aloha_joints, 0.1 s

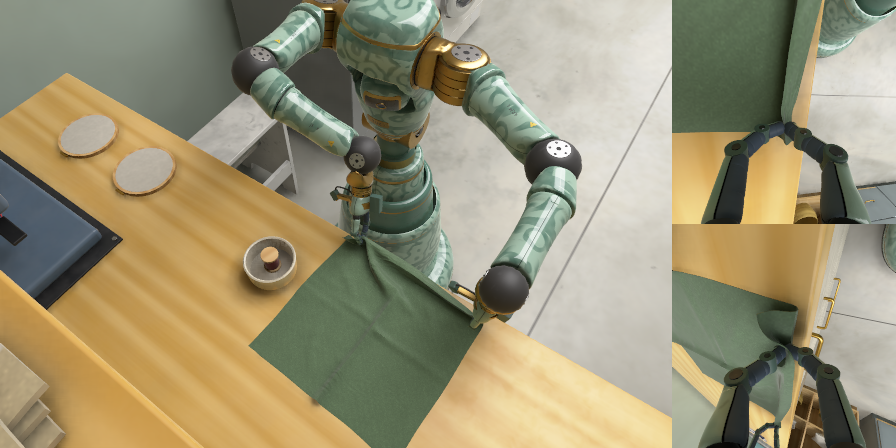R joints 112 -4 -107 95 75 -61 -80, 390 161 22, 41 24 -88, -90 -7 -43, 0, tips 0 -3 96, 0 5 98. L joints 104 66 -98 65 100 -98 0, 410 418 27, -15 -12 -98, -99 0 15, 0, tips 0 5 95, 0 -4 95. Torso joints 303. Camera 812 462 845, -43 -36 -83, -58 81 -5
[1.810, 1.153, -1.717, 1.139, 1.745, -1.709, -0.003, 0.00, 0.000, 0.005, 0.095, 0.000, -0.004, 0.095, 1.953, -0.069, -1.867, 1.666, 1.307, -1.068, -1.401, 0.00, 0.000, -0.003, 0.096, 0.000, 0.005, 0.098, 0.303]

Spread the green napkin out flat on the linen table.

[1.797, 1.146, -1.717, 1.114, 1.762, -1.724, -0.015, 0.00, 0.000, -0.006, 0.089, 0.000, 0.012, 0.086, 1.962, -0.080, -1.898, 1.719, 1.204, -1.066, -1.311, 0.00, 0.000, 0.010, 0.088, 0.000, -0.018, 0.083, 0.303]
